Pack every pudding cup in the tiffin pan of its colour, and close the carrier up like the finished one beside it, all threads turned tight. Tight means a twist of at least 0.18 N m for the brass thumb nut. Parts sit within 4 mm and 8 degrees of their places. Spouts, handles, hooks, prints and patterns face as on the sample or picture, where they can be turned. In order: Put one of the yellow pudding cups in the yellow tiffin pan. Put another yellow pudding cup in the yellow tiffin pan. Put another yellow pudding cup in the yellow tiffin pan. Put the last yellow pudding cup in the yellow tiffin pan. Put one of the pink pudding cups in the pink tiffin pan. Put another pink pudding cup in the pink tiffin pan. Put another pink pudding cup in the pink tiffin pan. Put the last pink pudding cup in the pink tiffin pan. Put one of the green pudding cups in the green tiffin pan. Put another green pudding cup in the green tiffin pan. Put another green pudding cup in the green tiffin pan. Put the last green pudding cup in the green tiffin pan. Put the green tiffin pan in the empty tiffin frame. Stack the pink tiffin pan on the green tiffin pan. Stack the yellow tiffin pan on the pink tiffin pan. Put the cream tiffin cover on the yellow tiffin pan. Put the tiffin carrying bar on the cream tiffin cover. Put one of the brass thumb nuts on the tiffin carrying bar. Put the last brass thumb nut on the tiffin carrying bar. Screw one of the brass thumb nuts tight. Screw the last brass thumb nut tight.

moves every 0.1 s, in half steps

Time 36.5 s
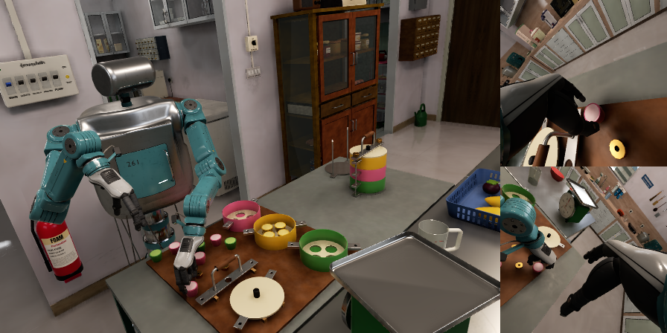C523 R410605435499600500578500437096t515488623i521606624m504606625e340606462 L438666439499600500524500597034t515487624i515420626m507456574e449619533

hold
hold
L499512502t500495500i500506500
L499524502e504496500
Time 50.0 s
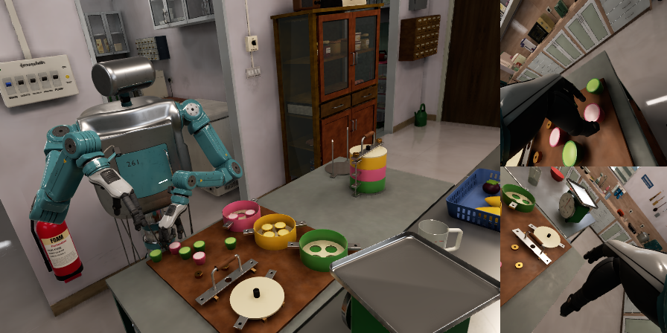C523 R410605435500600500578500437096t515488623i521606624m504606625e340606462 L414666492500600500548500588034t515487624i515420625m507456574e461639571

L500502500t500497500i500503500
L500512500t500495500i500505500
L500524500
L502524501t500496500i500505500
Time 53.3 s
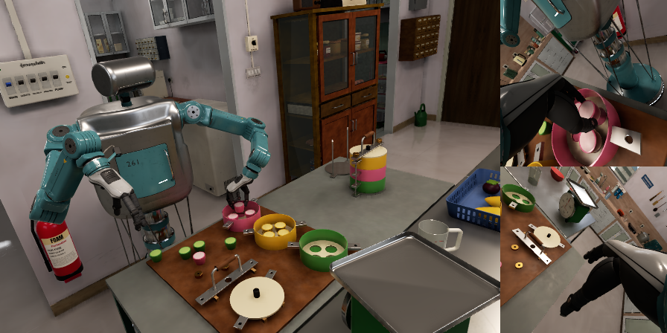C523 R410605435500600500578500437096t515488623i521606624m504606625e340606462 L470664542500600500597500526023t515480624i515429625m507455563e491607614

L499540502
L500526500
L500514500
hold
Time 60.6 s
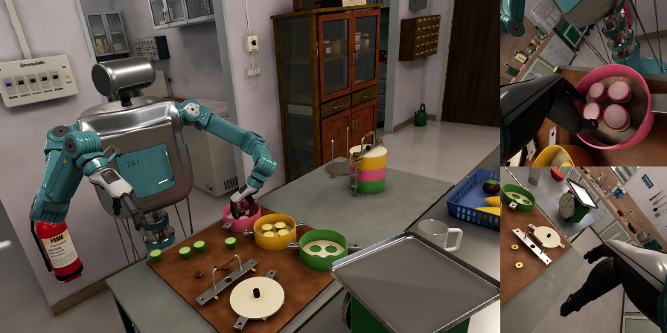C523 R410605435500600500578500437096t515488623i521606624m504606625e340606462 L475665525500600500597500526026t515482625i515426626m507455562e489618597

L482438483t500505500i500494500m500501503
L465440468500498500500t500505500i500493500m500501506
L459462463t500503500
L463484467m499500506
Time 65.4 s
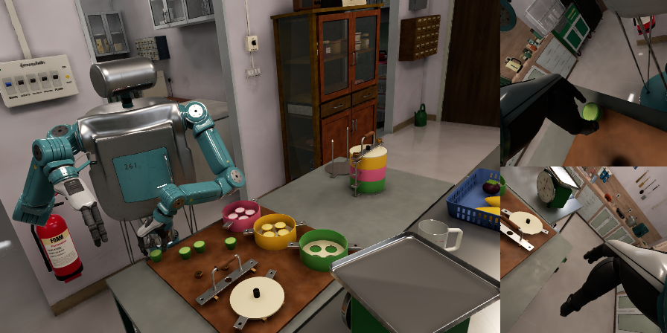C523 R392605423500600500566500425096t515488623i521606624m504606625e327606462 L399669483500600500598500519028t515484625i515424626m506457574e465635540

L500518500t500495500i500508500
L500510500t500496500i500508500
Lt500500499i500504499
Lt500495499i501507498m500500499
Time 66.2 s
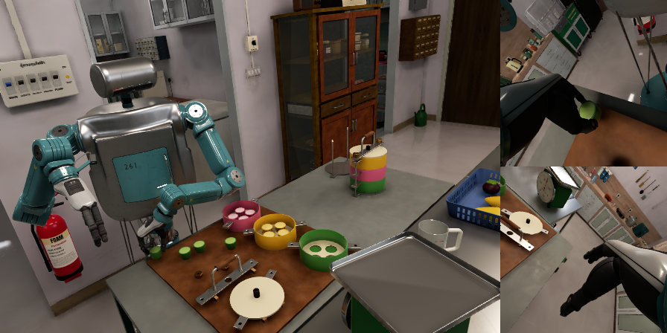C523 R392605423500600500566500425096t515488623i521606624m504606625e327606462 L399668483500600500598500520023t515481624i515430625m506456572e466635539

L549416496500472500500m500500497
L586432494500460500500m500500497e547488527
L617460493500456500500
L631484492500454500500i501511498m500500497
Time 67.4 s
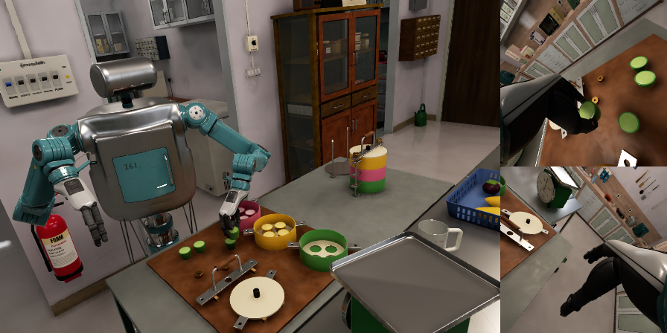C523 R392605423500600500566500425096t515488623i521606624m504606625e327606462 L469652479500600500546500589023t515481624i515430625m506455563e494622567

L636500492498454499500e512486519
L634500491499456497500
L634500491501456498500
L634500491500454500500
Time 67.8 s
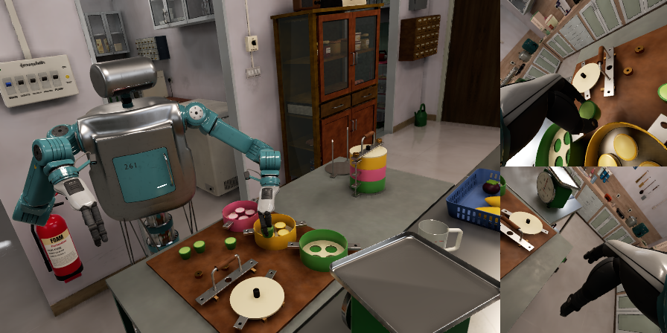C523 R392605423500600500566500425096t515488623i521606624m504606625e327606462 L502652477500600500510500599023t515481624i515430625m506455563e497619570

L635500490498454499500
L635500490499454497500
L632500490501454498500
L622506492501458498500
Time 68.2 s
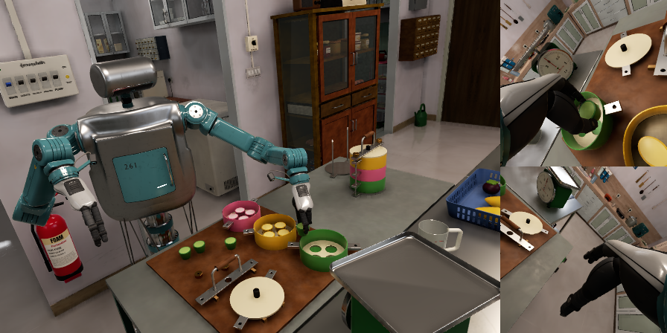C523 R392605423500600500566500425096t515488623i521606624m504606625e327606462 L531652475499600500476500597023t515481624i515430625m506455563e499615564

L608512493501464498500
L577518494499472497500
L547520495499480497500
L521514496
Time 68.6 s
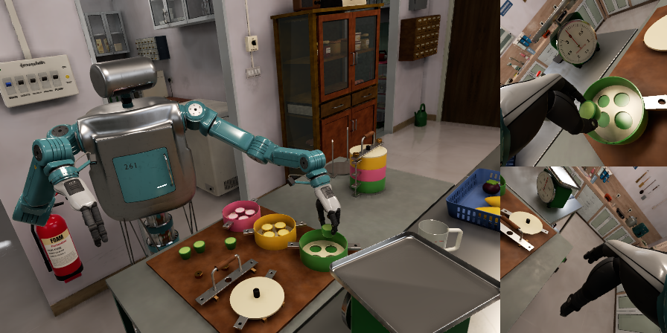C523 R392605423499600500566500425096t515488623i521606624m504606625e327606462 L548655475499600500456500590023t515481624i515430625m506455563e499612555

hold
L499502497501500498500
hold
hold
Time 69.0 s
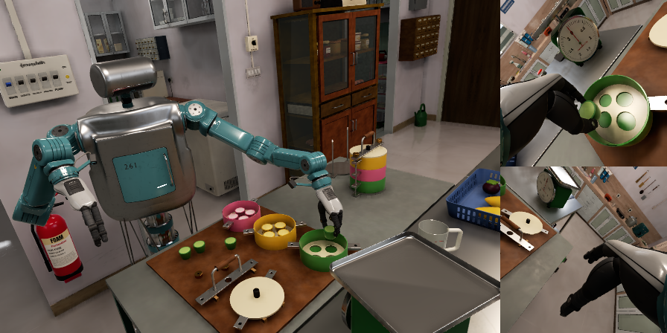C523 R392605423500600500566500425096t515488623i521606624m504606625e327606462 L549656474500600500455500589023t515481624i515430625m506455563e498612554

L502522501
L502544501
L502556501
L500552500
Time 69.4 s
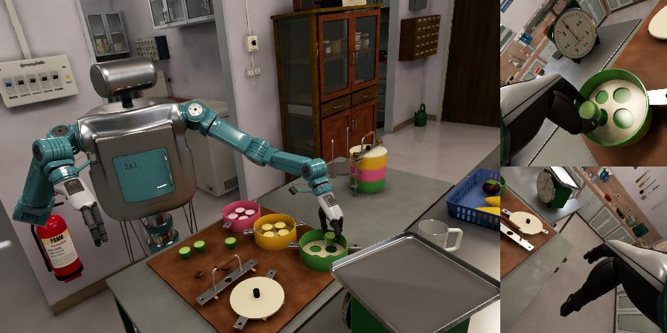C523 R392605423500600500566500425096t515488623i521606624m504606625e327606462 L549662474500600500455500589023t515481624i515430625m506455562e497614553

L500540500
L500526500
L500512500
L500504500
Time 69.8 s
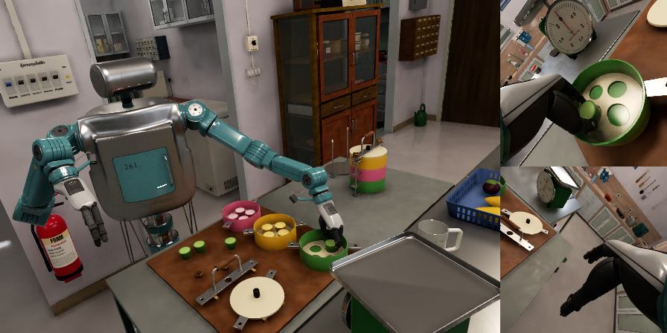C523 R392605423500600500566500425096t515488623i521606624m504606625e327606462 L549670474500600500455500589023t515481624i515430625m506455562e495615552

hold
hold
L500498500t501492499i501508498
L501496498t500497500i500503500
L500492500t500501500i500499500
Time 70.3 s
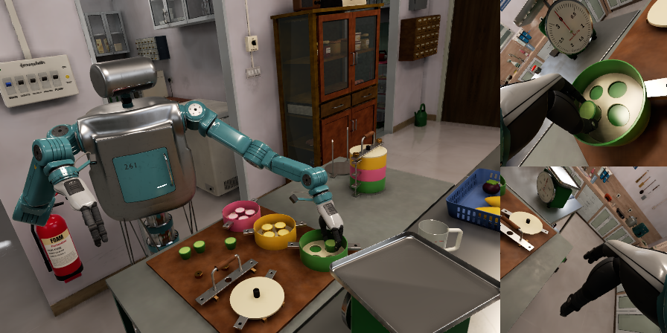C523 R392605423500600500566500425096t515488623i521606624m504606625e327606462 L550670474500600500455500589024t515481624i515430625m506455562e495615552

L500486500t500501500i500499500
L502470501t500502500i500498500
L496452500t500502500i500498500
L466444503498496503500t500505500i500493500m500500502
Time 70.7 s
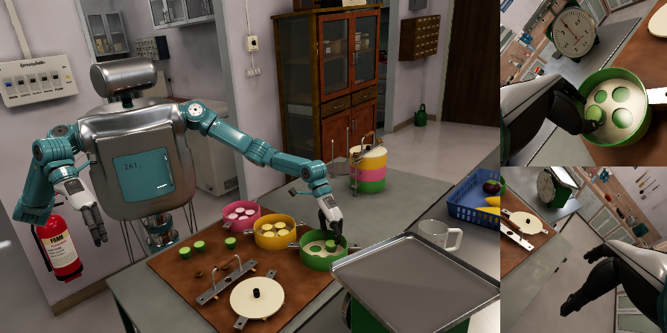C523 R392605423500600500566500425096t515488623i521606624m504606625e327606462 L549663474500600500455500589027t515483624i515427626m506455562e497614553

L433446508496494507500i500492500m500501506
L403462509495492509500t500502500m500502507
L384480510495490509500m500501507
L374496511495490509500m500500506
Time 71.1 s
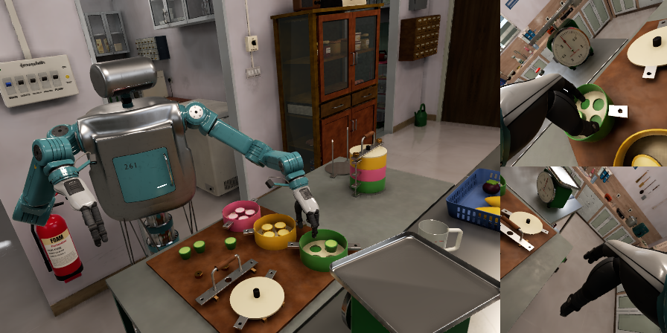C523 R392605423500600500566500425096t515488623i521606624m504606625e327606462 L527655476495600496449501586033t515487624i515420626m506457571e496619565

L374500511493490508500
L374502511494492510500
L372502510494492510500m500500501
L374500511495492509500
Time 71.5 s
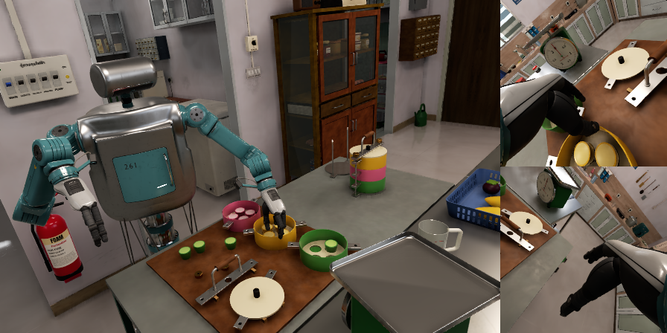C523 R392605423500600500566501425096t515488623i521606624m504606625e327606462 L500655478490599491443502582034t515487624i515419626m506457574e490627572

L374500511495490509500
L374502511495490509500
L374502511495492509500
L374500511495492509500
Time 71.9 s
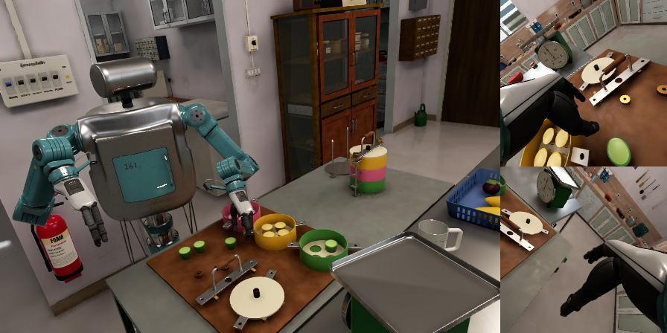C523 R392605423499600500566500425096t515488623i521606624m504606625e327606462 L476655480486598486438502579034t515487624i515419626m506457574e480636573

L374500511495490509500
L374500511495490509500
L374502511495492509500
L375506509495492509500
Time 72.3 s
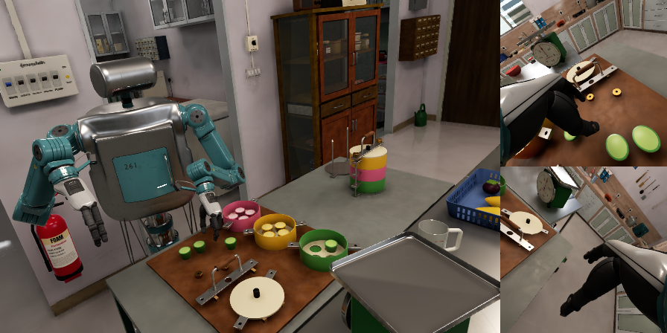C523 R392605423499600500566500425096t515488623i521606624m504606625e327606462 L446655482480596480432501573034t515487624i515419626m506457574e465644570

L379514509495492509500e423526493
L396528509495492509500e436518507
L422542508496494507500e450514520
L456548505498496503500e473508524
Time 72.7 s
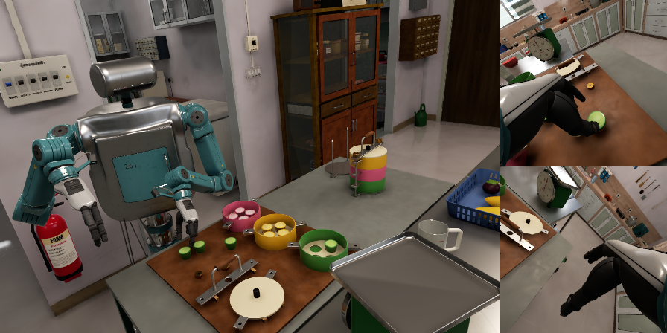C523 R392605423499600500566500425096t515488623i521606624m504606625e327606462 L426662484477594476428500570034t515487624i515419626m506457574e451649571

L483544502499498502500
L497526501
hold
hold
hold
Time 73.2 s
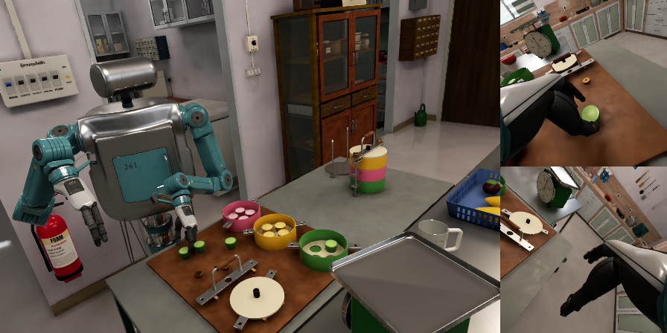C523 R392605423500600500566500425096t515488623i521606624m504606625e327606462 L425666484476594476428500569034t515487624i515419626m506457574e450649574

L503512499t500495500i500505500
L503524499
L501526498t500495500i500506500
L500518500t500496500i500506500
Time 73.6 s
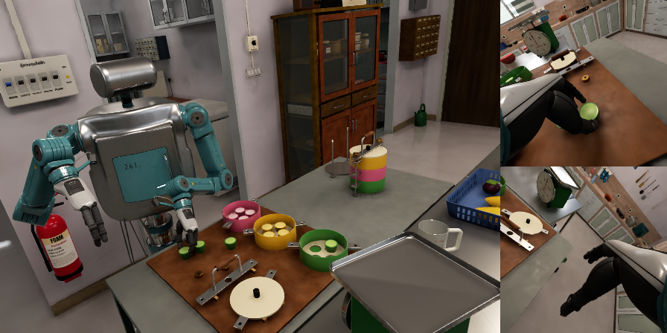C523 R392605423500600500566500425096t515488623i521606624m504606625e327606462 L425670484476594476428500569027t515482624i515424626m506457574e450649575

L500510500t500496500i500506500
Lt500496500i500507500
Lt500498500i501504499
L499498502t500494499i501507498m500500498
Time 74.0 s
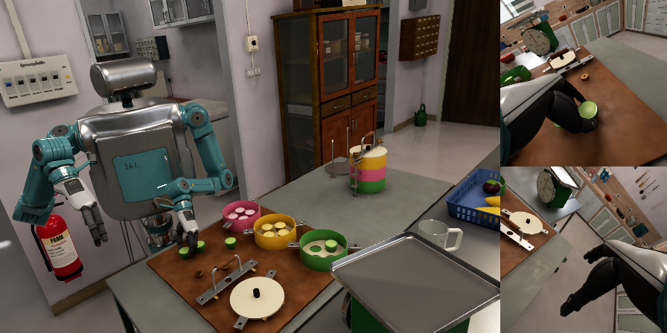C523 R392605423500600500566500425096t515488623i521606624m504606625e327606462 L425671484476594475428500569024t515481625i515428626m506457574e450649576

L499478502t501490498i502511497m500500497
L503452499m500500497
L526428494498492499500t501489498m500500497e504498465
L554420490500482500500m500500497e510496458
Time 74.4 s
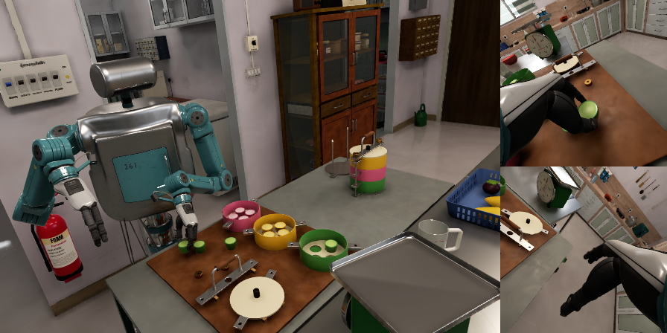C523 R392605423500600500566500425096t515488623i521606624m504606625e327606462 L426664484476594475427500569023t515481624i516429625m507457571e450649572

L591438483500476500500m500500497e522494462
L616464479500474500500m500500497e534490476
L630484478500472500500e543488485
L635492478500472500500m500500497e544486488
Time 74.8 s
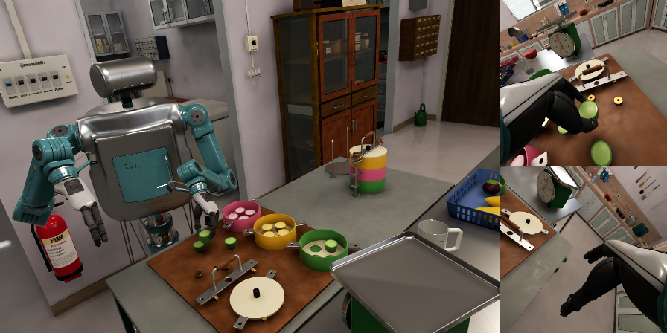C523 R392605423500600500566500425096t515488623i521606624m504606625e327606462 L450653479482594471415500553023t515480624i516429625m507457567e456647566

L633494477500472500500e541486484
L633494477499472497500e539484481
L633496477499472497500m500499498e538480478
L633498477500472500500e537478475
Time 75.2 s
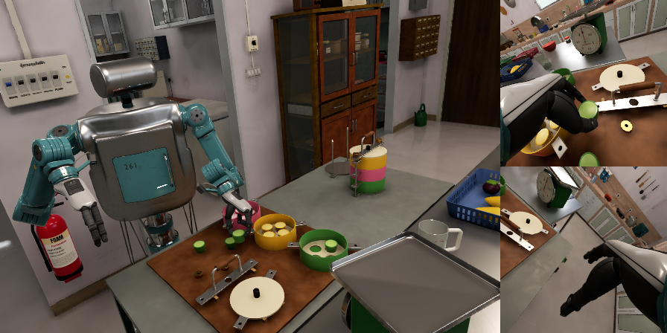C523 R392605423500600500566500425096t515488623i521606624m504606625e327606462 L475652475487594468407500537023t515480624i516429625m507457565e465643562

L633498477500472500500e537476468
L631498476499472497500e536474465
L631498476499470497500e536470461
L633498477498470499500
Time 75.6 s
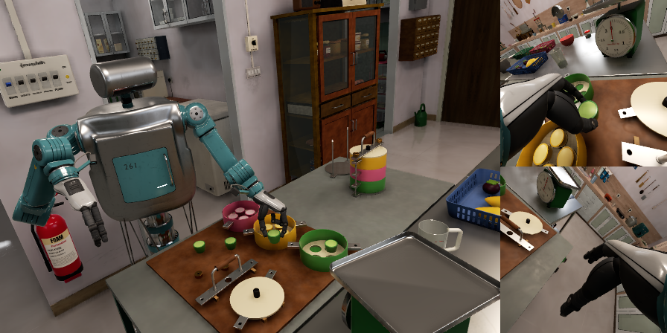C523 R392605423500600500566500425096t515488623i521606624m504606625e327606462 L504652470494594466401500517023t515480624i516429625m507456563e473638555

L634500475498472499500
L631502476501474498500
L621506477501474498500
L606510480499476497500
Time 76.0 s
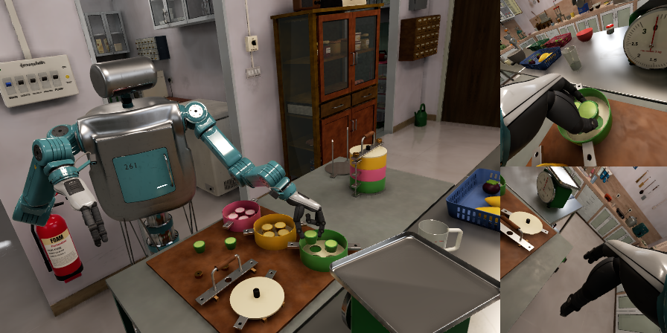C523 R392605423500600500566500425096t515488623i521606624m504606625e327606462 L535652464501594466400499494023t515480624i516429625m507456563e480628543

L575516485499482497500
L546520492499488497500
L521516496
hold
